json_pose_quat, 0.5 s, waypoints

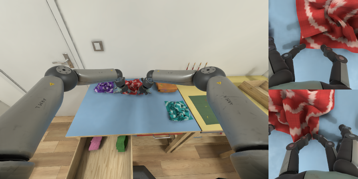R 736 -89 799, 43 12 -89, 27 -96 0, 0, tips 0 -13 146, 23 77 145, 0 4 147, -23 86 142. L 743 70 802, 41 -8 -91, -20 -98 0, 42, tips 0 31 145, 23 -102 129, 0 -29 147, -23 -102 129. Base. Camera 138 -2 1410, 72 -2 -69, -3 -100 0
{"right": {"position": [0.736, -0.089, 0.799], "rotation": [0.029, -0.964, -0.133, -0.228], "gripper": 0.000, "thumb": [0.000, -0.013, 0.146], "index": [0.023, 0.077, 0.145], "middle": [0.000, 0.004, 0.147], "ring": [-0.023, 0.086, 0.142]}, "left": {"position": [0.743, 0.070, 0.802], "rotation": [0.022, 0.972, -0.096, 0.212], "gripper": 0.042, "thumb": [0.000, 0.031, 0.145], "index": [0.023, -0.102, 0.129], "middle": [0.000, -0.029, 0.147], "ring": [-0.023, -0.102, 0.129]}, "base": [0.000, 0.000, 0.000]}

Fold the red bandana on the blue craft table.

{"right": {"position": [0.735, -0.089, 0.796], "rotation": [0.033, -0.965, -0.128, -0.228], "thumb": [0.000, 0.020, 0.125], "middle": [0.000, -0.041, 0.109], "ring": [-0.023, 0.088, 0.140]}, "left": {"position": [0.743, 0.070, 0.797], "rotation": [0.023, 0.972, -0.095, 0.213]}, "base": [0.001, 0.000, 0.000]}
